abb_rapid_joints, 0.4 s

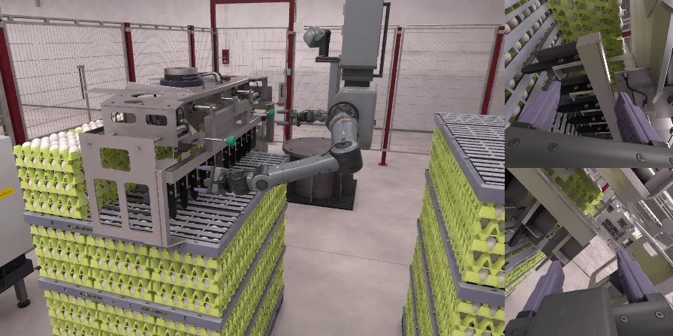R joints -41 61 38 96 -8 22 10, 511 -611 1377, 98 20 -5, 15 -55 82, 72. L joints 120 106 -135 93 0 29 -40, 521 586 1371, 92 -35 -16, -1 -44 90, 72. Torso joints 718. Base. Camera -71 1787 1875, 29 -90 -33, -95 -30 0
T_ROB_R: MoveAbsJ [-41.3,61.5,38.4,95.8,-8.1,21.9,9.8], vmax, fine, tool0;
T_ROB_R: g_MoveTo 72.5;
T_ROB_L: MoveAbsJ [119.7,105.5,-134.8,92.9,-0.1,29.4,-40.0], vmax, fine, tool0;
T_ROB_L: g_MoveTo 72.5;
Set_torso [717.8];
Set_base [0.0,0.0,0.0];

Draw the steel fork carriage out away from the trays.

T_ROB_R: MoveAbsJ [-33.0,68.5,21.5,93.3,2.9,26.3,-7.7], vmax, fine, tool0;
T_ROB_L: MoveAbsJ [109.4,86.8,-147.8,87.2,38.1,22.9,-0.4], vmax, fine, tool0;
Set_base [0.1,0.1,0.0];
